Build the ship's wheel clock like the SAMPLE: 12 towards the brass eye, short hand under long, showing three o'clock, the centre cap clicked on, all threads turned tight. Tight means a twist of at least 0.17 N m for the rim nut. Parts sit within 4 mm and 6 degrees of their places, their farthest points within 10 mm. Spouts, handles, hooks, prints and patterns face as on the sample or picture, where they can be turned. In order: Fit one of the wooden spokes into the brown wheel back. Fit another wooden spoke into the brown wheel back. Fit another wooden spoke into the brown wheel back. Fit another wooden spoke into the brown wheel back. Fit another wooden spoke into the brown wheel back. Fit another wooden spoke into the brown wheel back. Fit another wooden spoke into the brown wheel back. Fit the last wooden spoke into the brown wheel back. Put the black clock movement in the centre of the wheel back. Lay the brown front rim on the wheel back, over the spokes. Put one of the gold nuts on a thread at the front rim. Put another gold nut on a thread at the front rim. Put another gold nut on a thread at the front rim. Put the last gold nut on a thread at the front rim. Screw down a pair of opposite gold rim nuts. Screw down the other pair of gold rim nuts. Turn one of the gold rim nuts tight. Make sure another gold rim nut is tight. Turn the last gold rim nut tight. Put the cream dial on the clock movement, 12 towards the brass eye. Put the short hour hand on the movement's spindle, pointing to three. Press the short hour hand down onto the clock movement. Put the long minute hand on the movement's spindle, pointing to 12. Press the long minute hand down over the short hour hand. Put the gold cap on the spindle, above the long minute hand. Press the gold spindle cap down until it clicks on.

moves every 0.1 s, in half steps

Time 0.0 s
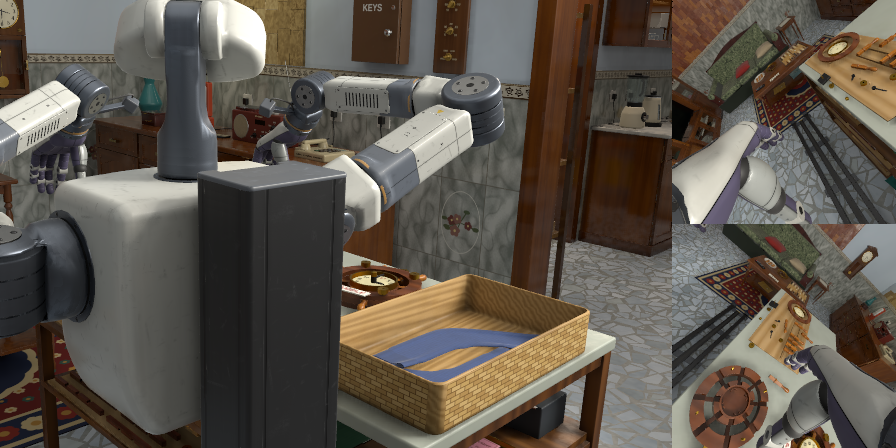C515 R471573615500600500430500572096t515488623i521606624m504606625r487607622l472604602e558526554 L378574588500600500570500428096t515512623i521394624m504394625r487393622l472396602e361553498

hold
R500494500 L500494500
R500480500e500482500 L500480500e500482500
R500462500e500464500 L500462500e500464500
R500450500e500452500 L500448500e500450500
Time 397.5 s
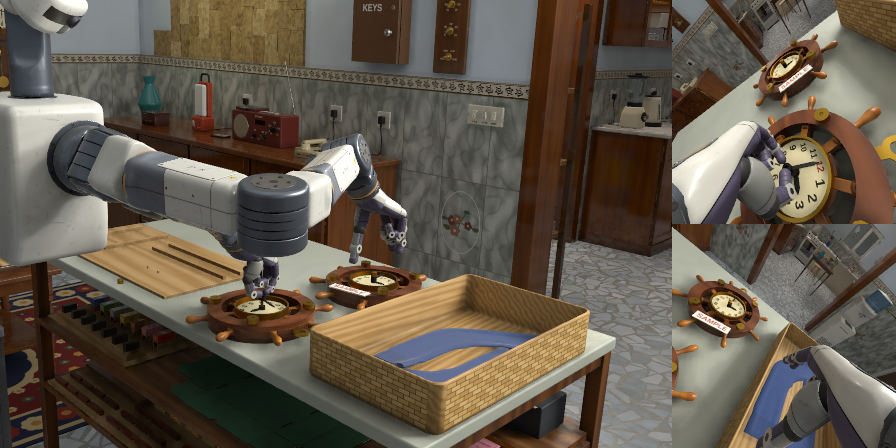C515 R523598587500600500571500570096t515487623i524606624m507606626r491540566l479539559e481558490 L465635619500600500445500416000t517465606i518443608m506457574r490460566l478461560e396591660

Lt501498498i501505497m500499499r500500499l501499499
Lt500497500i500501500m500499501r500500499l501500500
Lt501497498i501504498m500499500
Lt500498501i500499501m500500501r500500501
L500504500t500498499i500503499m500500499r500500499
L500510500t500500501i500498501m500500501r500500501
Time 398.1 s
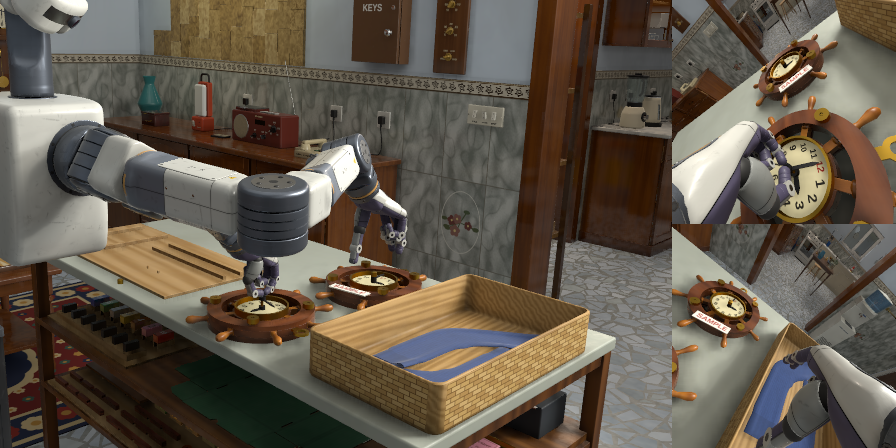C515 R523598587500600500571500570096t515487623i524606624m507606626r491540566l479539559e481558490 L465635619500600500445500416000t518462605i519445607m506456574r490460566l479461559e396591660

L500514500i500498501
L499516502m500500501
L499520502t500501502i499498501
L500522500
L500522500t500502502
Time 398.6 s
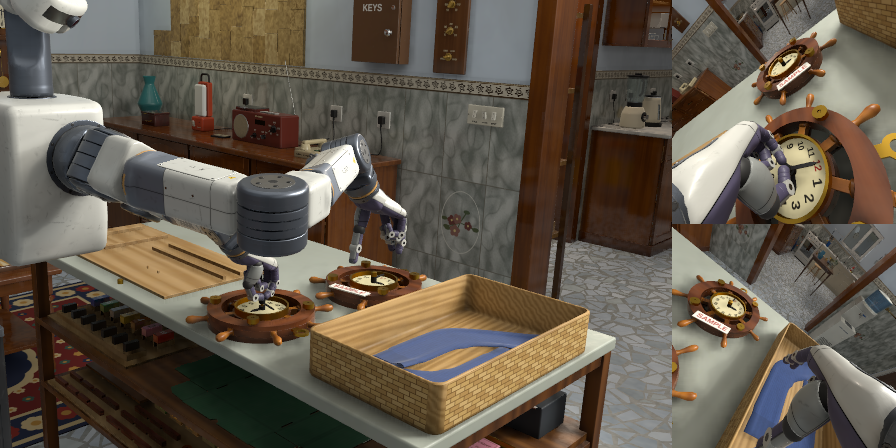C515 R523598587500600500571500570096t515487623i524606624m507606626r491540566l479539559e481558490 L466638619501600500445500416000t518461604i519444607m506456574r490460567l479461560e396592660

L499526502t500503503r500500499
L499528502t500502502i500501500
Lt501499501i501503499m500500498r500500498l500499498
Lt501496500i501506498m500500497r500500497l500500497
Lt502492499i502510496m500500497r500500497l501500497
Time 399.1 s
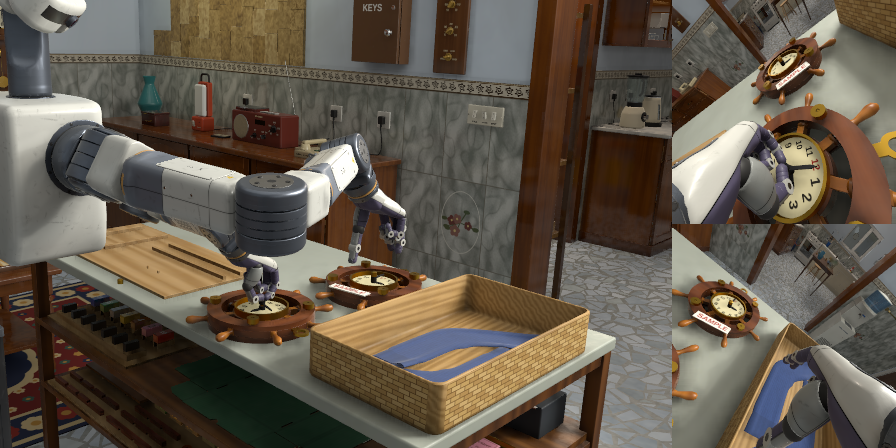C515 R522598587500600500571500570096t515487623i524606624m507606626r491540566l479539559e481558490 L466638619501600500445501416000t517459601i519445605m506456573r490460564l479461558e395593660

Lm500500497r500500497l501500497
Lt501495500m500500497r500500497
L499524502t501496501i499507497m500500497r500500497l500500498
L499528502t501497502i498506498m500500497r500500497l500500498
L499530502t501498502m500500497l500499498
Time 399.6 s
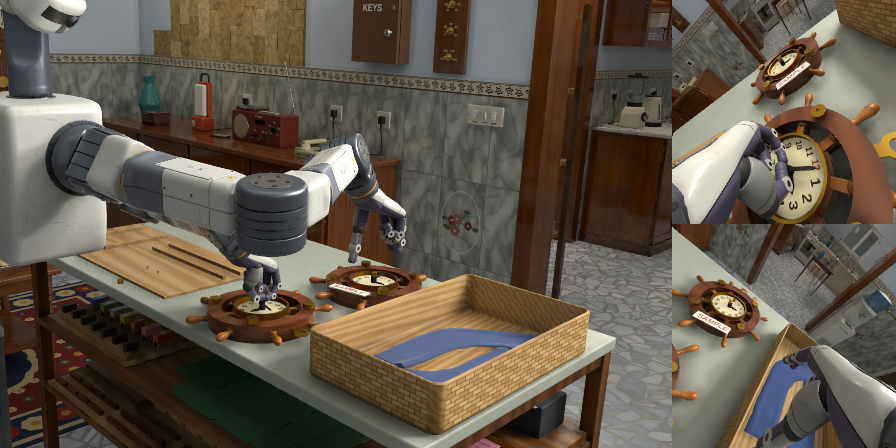C515 R522598587500600500571500570096t515487623i524606624m507606626r491540566l479539559e481558490 L466639619502600500445501416000t517457600i521446605m506456568r491460560l479461554e395593660

L499532502m500500497r500499498l500499498
L497534503i500506498m500500497
Lm500500497r499499498l500499499
Lm500499498l500499499
hold
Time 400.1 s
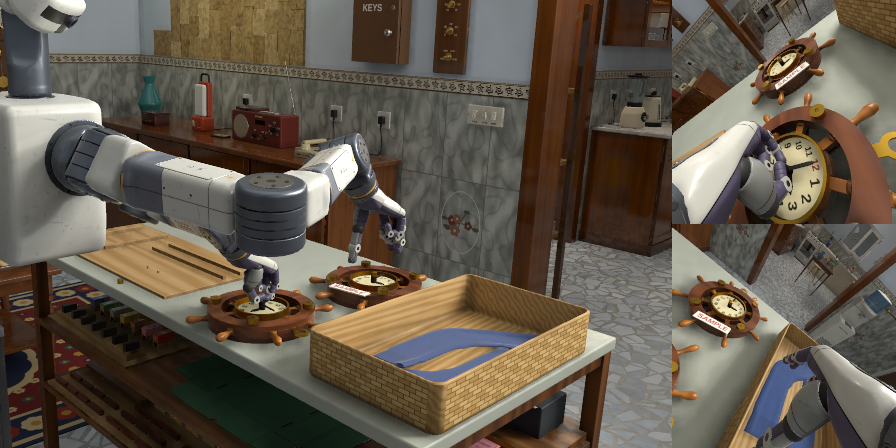C515 R522598587500600500571500570096t515487623i524606624m507606626r491540566l479539559e481558490 L466639619502600500445501416000t517456598i519445606m506456563r490459557l478459552e395593659

Lr500498499l500499499
L497522503
L496506502
L497500503t501501506i501506498m500500501l500500501
L497500503t500506506i500501499m500501505r500501502
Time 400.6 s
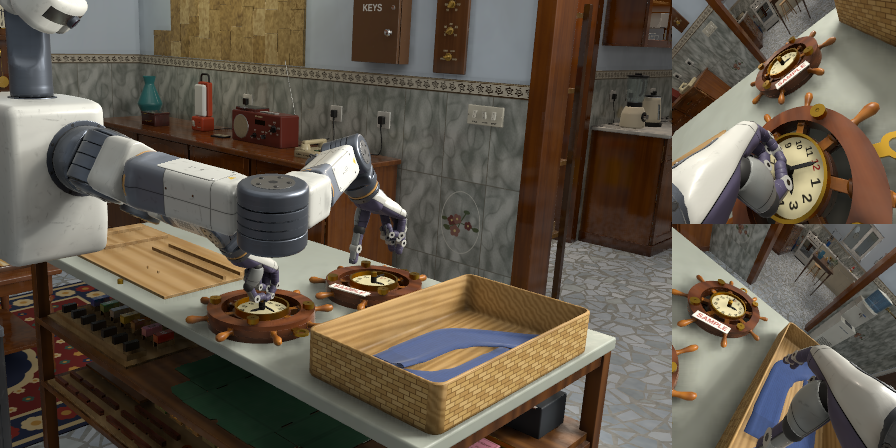C515 R523598587500600500571500570096t515487623i524606624m507606626r491540566l479539559e481558490 L466639619501600500445500416000t518456600i519445607m506455563r490457556l478458551e395593660

Lt500510506i499495500m500502508r500502505l501502505
Lt500511506i499493501m500501506r500502509l501503507
Lt500511506
Lt500511505m500500502l500501504
L498506499t500512505i500498500m500500502
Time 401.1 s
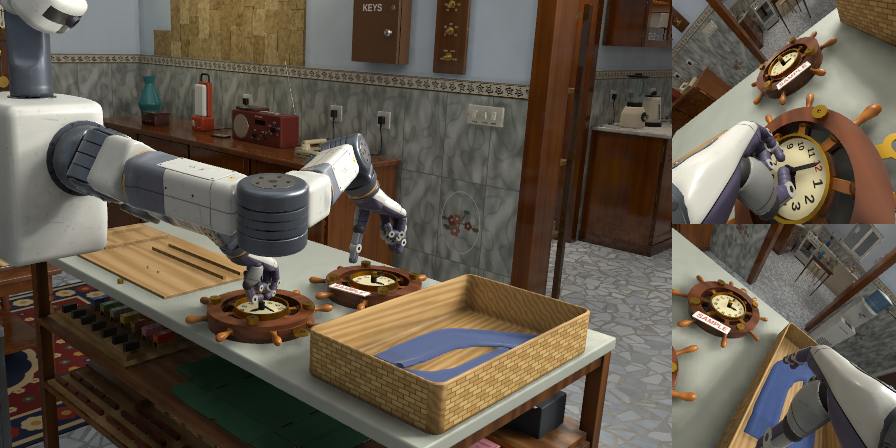C515 R523598587500600500571500570096t515487623i524606624m507606626r491540566l479539559e481558490 L466638619501600500446500416002t518464603i518438608m506457571r490460565l479461559e395593660

L498504499t500511505m500500502r500500501
L500488500t500502501m500500502
L500470500t500497499i500499500m500500502e508482506
L484458510500512500500t500499499i500496500
L453454529500534500500t500501499
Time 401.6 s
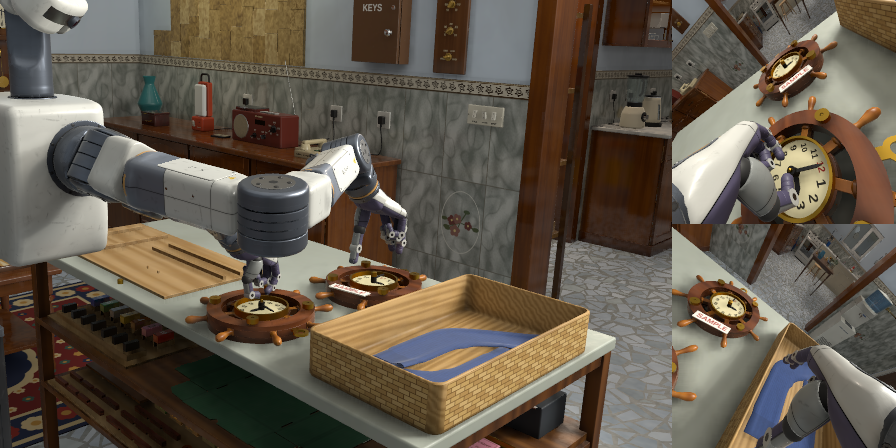C515 R523598587500600500571500570096t515487623i524606624m507606626r491540566l479539559e481558490 L465634619500600500443500418010t518471607i518436608m506457574r490460566l478461560e396590662

L420462551500554500500i499498500
L399480565500564500500e390472627
L385492572499568502500e362466630
L383500572499570502500e341458618
L385502569499570502500e324454600
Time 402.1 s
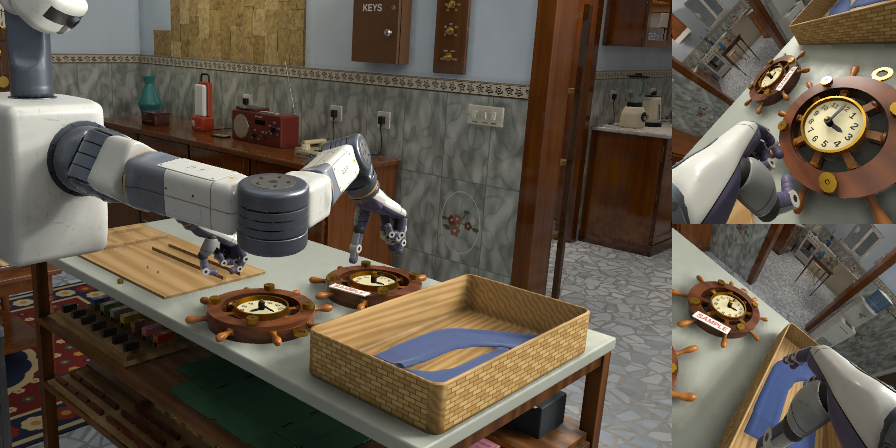C515 R523598587500600500571500570096t515487623i524606624m507606626r491540566l479539559e481558490 L440628634500600500409500458013t518473607i517434608m506457574r490460566l478461560e367583691

L386502568500570500500e314444578
L387502570500570500500e307434555
L385502572499570502500e308424530
L392500567499564502500e329422508
L405500560499558502500e363424495
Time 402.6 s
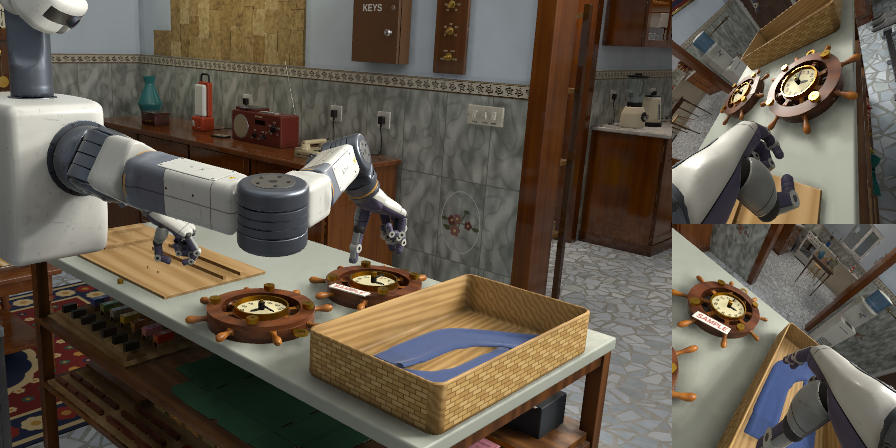C515 R523598587500600500571500570096t515487623i524606624m507606626r491540566l479539559e481558490 L411629651500600500401500516013t518473607i517434608m506457574r490460566l478461560e320566702

L416502553499552502500e389438485
L420502554499550502500
L423502554500548500500
L422502552500548500500
L417512552500552500500
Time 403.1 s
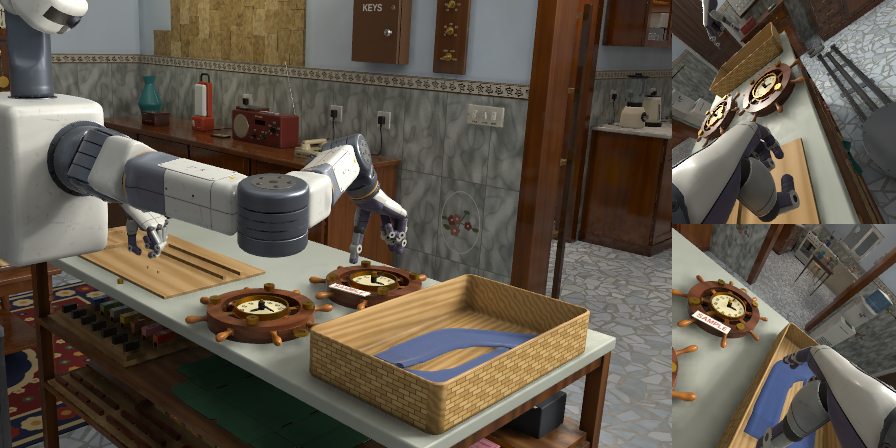C515 R523598587500600500571500570096t515487623i524606624m507606626r491540566l479539559e481558490 L391629663500600500417500555013t518473607i517434608m506457574r490460566l478461560e296556696

L409524555499560502500
L425542545499560502500
L451560532500554500500
L477564515500538500500
L491548505502520501500
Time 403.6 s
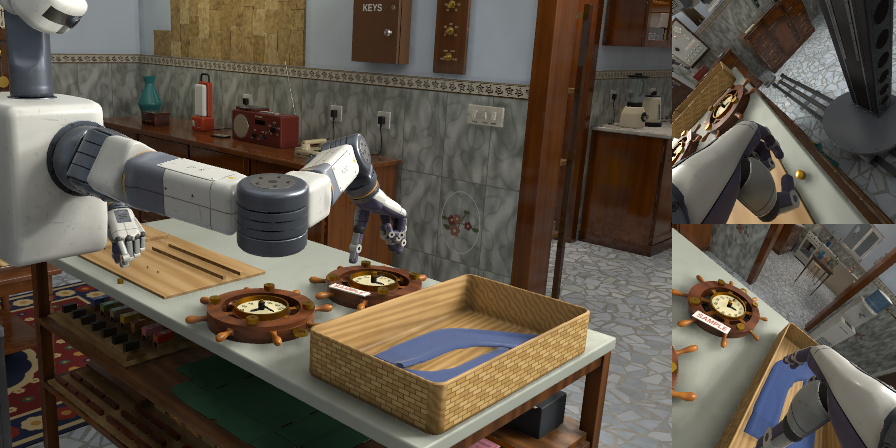C515 R523598587500600500571500570096t515487623i524606624m507606626r491540566l479539559e481558490 L375639673501600500448501586013t518473607i517434608m506457574r490460566l478461560e291558693

L497524500
hold
L500502500
hold
hold
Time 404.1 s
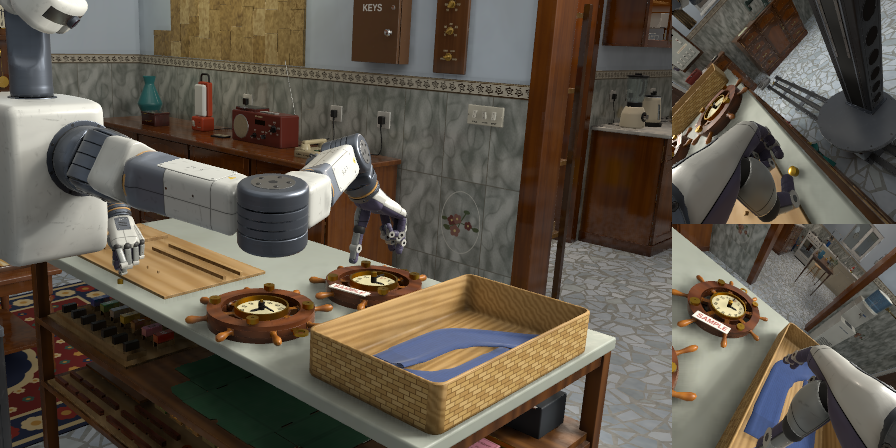C515 R523598587500600500571500570096t515487623i524606624m507606626r491540566l479539559e481558490 L375643673500600500451500587013t518473607i517434608m506457574r490460566l478461560e293559694

L502516501499500502500
L502530501t500495500i501505500e517504508
L502538501
L502532501i501505500
L501522498t500498500i501505500
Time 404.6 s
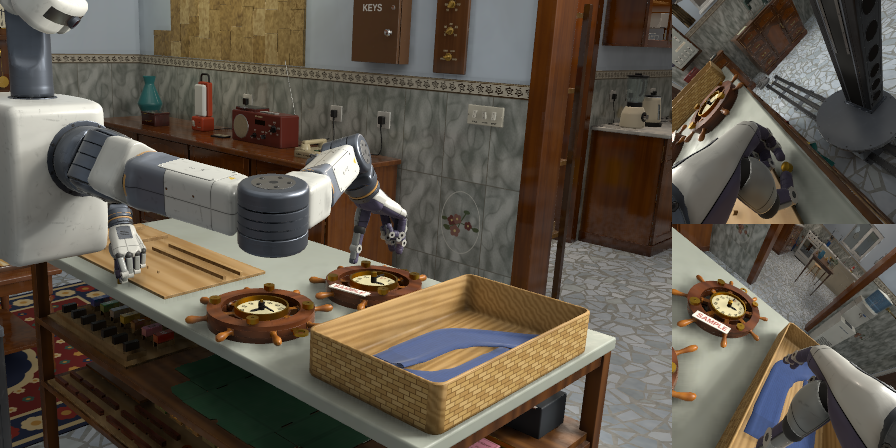C515 R523598587500600500571500570096t515487623i524606624m507606626r491540566l479539559e481558490 L375649673500600500451500587006t518468607i518438608m506457574r490460566l478461560e296560695

L500508500i500505500
Lt499498500i500505500
Lt500501499i500501499
Lt500498498i500502498m500500498r500500498l501499498
Lt501496497i501503497m500500497r500500497
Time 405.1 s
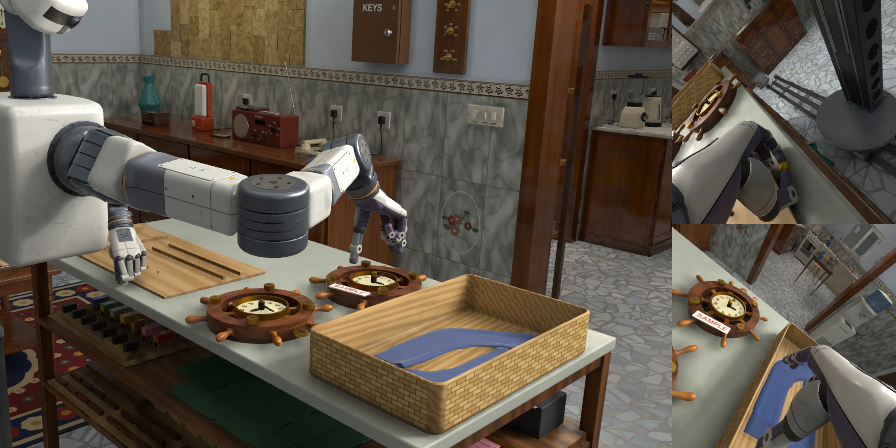C515 R523598587500600500571500570096t515487623i524606624m507606626r491540566l479539559e481558490 L375650673500600500451500587004t518468606i518442607m507457574r490460566l479461559e297561695

Li501504498m500500497r500500497l501500497
L500496500t500496499m500500497r500500497l501500497
L500488500t500497499i501505499m500500497r500500497
L501474498m500500497r500500497l500500498
L501462498m500500497r500500497l500500498
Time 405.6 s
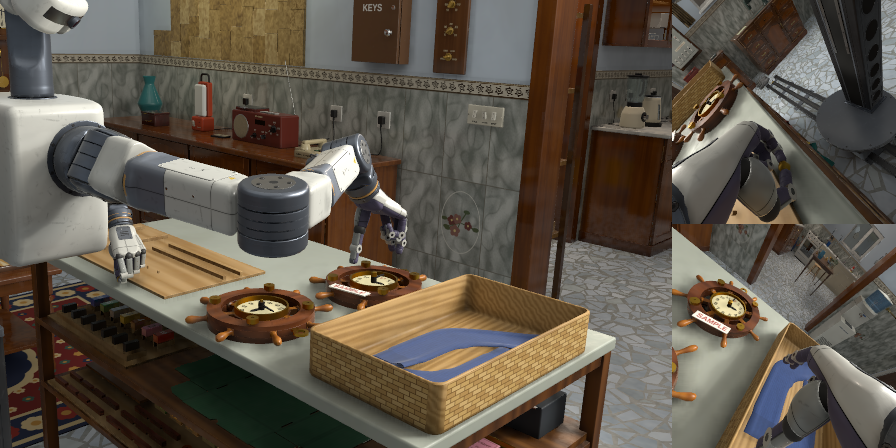C515 R523598587500600500571500570096t515487623i524606624m507606626r491540566l479539559e481558490 L375648673500600500451500587002t518466606i519442608m507457568r490460561l479461555e296560695

L515446491
L536430478i500505497m500500497r500499497l500499498
L564432462
L588454445e582490532
L606478436m500499498r499499499l500499499
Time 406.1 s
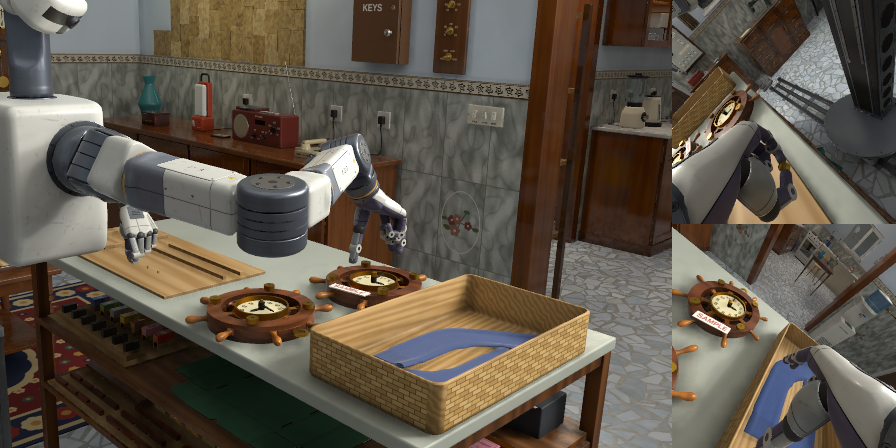C515 R523598587500600500571500570096t515487623i524606624m507606626r491540566l479539559e482558490 L386633666500600500451500587002t518466606i518442608m507457565r490459557l479460552e302557698

L611492433
L611498433
L609498431m500499499r500499499l500499499e628506513
L609498431500500497500e632506501
L609498431e630504492
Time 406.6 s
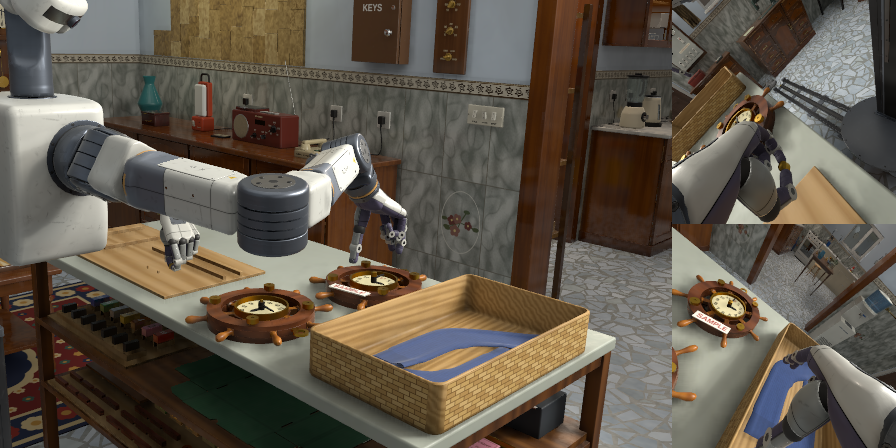C515 R523598587500600500571500570096t515487623i524606624m507606626r491540566l479539559e482558490 L414632650499600500451500587003t518466606i518442608m507455563r490458556l478458551e335559704

L609498431e629508481
L611498433e629506471
L610498434e624506461
L611498433e616504455
L609498431e610506447
